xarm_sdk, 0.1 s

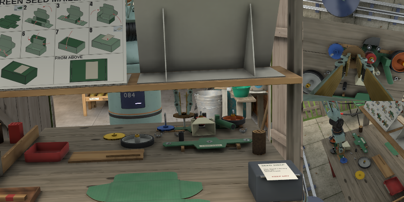R 570 244 939, 1 0 -100, 0 100 0, 20. Camera 2398 171 1363, -98 -3 -21, -2 100 -5
arm.set_servo_cartesian([570.0, 243.9, 939.3, 179.9, 0.4, -179.7])
arm.set_gripper_position(97)

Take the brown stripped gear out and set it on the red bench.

arm.set_servo_cartesian([576.7, 232.4, 960.5, 180.0, 0.1, -179.8])
arm.set_gripper_position(0)
